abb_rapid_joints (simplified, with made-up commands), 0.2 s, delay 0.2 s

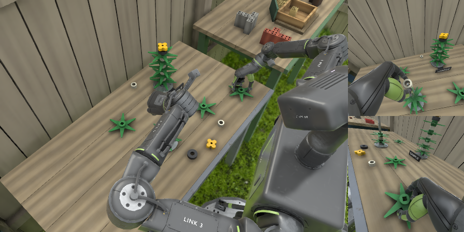R joints 70 105 -109 82 156 -56 -73, 241 -535 775, -14 39 -91, 93 36 0, 34, tips 15 13 124, 15 79 125, 6 44 74, -10 40 66, -21 39 59. L joints 105 13 -92 106 65 -68 105, 448 -123 1001, -3 -39 -92, -100 7 0, 12, tips 15 -28 124, 15 -66 125, 7 -43 68, -10 -42 60, -21 -40 55. Torso joints 346. Base. Camera 199 407 1730, 23 -56 -80, -91 -41 2
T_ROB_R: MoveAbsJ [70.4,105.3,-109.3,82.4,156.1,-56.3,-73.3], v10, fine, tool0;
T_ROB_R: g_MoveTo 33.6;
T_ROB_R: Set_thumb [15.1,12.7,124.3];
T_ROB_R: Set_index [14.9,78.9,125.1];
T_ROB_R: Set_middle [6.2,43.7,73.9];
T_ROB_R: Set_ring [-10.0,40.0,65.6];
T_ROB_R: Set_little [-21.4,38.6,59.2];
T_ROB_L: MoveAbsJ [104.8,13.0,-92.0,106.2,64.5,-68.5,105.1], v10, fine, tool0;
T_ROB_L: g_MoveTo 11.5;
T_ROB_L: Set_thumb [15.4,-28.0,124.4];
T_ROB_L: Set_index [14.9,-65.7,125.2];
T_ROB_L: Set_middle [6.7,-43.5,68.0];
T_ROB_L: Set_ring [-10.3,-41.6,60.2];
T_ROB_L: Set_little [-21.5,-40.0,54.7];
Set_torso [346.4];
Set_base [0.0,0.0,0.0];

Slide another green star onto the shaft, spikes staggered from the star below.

T_ROB_R: MoveAbsJ [70.4,105.3,-109.2,82.5,156.1,-56.2,-73.3], v10, fine, tool0;
T_ROB_R: g_MoveTo 27.7;
T_ROB_R: Set_thumb [15.1,16.7,124.3];
T_ROB_R: Set_index [15.0,78.1,125.1];
T_ROB_R: Set_middle [5.4,43.6,74.3];
T_ROB_R: Set_ring [-10.1,40.0,65.8];
T_ROB_R: Set_little [-20.7,38.8,58.9];
T_ROB_L: MoveAbsJ [100.9,12.7,-95.6,107.4,58.4,-66.5,108.4], v150, fine, tool0;
T_ROB_L: g_MoveTo 0.0;
T_ROB_L: Set_thumb [15.7,-32.9,123.5];
T_ROB_L: Set_index [15.7,-61.1,124.2];
T_ROB_L: Set_middle [6.6,-43.4,68.5];
T_ROB_L: Set_ring [-10.5,-41.8,59.9];
T_ROB_L: Set_little [-21.0,-39.2,55.5];
